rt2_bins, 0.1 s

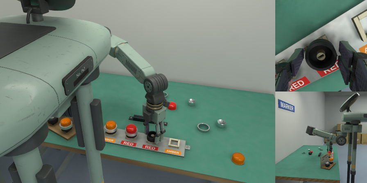R 367 -285 41, 0 0 -100, -53 -85 0, 58. Base. Camera -377 -400 716, 83 20 -52, 24 -97 1

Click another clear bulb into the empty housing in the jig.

0 128 128 129 128 128 128 125 128 128 128
